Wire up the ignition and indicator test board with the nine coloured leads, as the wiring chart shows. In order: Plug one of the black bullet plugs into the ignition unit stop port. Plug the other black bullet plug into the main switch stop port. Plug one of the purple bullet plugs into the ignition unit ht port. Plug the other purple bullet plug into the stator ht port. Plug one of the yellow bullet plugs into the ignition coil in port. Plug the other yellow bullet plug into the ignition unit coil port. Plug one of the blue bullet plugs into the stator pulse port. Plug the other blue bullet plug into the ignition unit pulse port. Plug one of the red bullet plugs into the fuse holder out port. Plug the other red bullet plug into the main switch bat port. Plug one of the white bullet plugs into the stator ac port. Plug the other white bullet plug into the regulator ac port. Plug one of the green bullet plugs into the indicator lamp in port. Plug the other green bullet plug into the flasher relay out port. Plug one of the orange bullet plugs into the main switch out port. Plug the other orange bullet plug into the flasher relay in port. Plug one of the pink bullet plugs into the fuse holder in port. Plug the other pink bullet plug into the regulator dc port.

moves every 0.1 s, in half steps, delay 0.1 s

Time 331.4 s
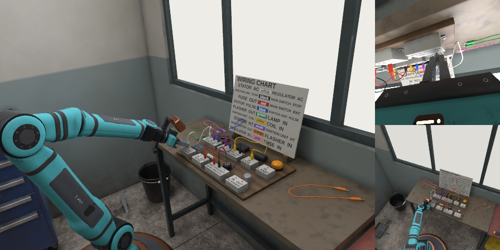C523 R483647547574556537456500590009

hold
R500504500
R500498500
R500496500
hold
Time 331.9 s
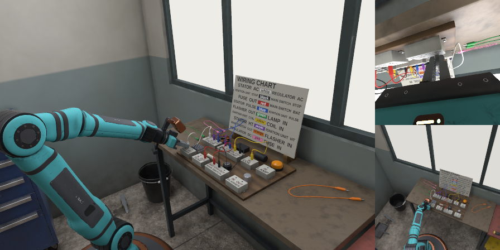C523 R483648547574557536456500590009

hold
hold
hold
R499496497500500500511
hold
hold
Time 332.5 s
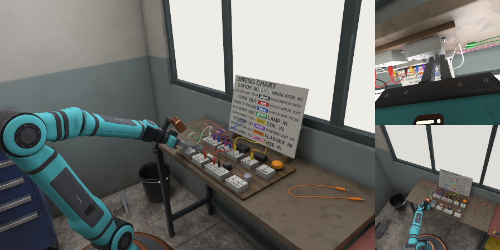C523 R483648547573557536456500590020

hold
R491486496
R475462488
R469428487499498502500
R475396492497492505500
R490390506493486514500
